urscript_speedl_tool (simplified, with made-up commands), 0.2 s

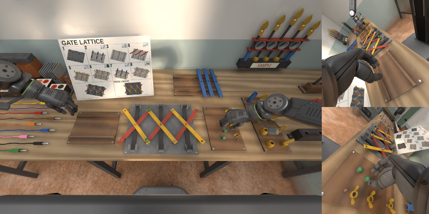R 298 550 273, 0 100 0, -98 0 17, 21, tips 13 22 105, 20 56 106, 5 56 106, -8 34 55, -18 33 50. L -361 448 288, 0 100 0, -100 0 0, 20, tips 13 -23 104, 20 -56 105, 6 -56 105, -8 -34 56, -18 -33 50. Base. Head 0 55. Camera 598, 0 82 57, 100 0 0

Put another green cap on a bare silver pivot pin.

right: speedl(in_tool([-0.004, 0.001, 0.047, 0.00, 0.00, 0.00]), a=5)
right: rq_move(189)
right: set_thumb([0.000, 0.000, 0.000])
right: set_index([0.000, 0.000, 0.000])
right: set_middle([0.000, 0.000, 0.000])
right: set_ring([0.000, 0.000, 0.000])
right: set_little([0.000, 0.000, 0.000])
left: speedl(in_tool([0.000, 0.000, 0.000, 0.00, 0.00, 0.00]), a=5)
left: rq_move(190)
left: set_thumb([0.000, 0.000, 0.000])
left: set_index([0.000, 0.000, 0.000])
left: set_middle([0.000, 0.000, 0.000])
left: set_ring([0.000, 0.000, 0.000])
left: set_little([0.000, 0.000, 0.000])
set_base([0.000, 0.000, 0.00])
set_head([0.00, 0.00])
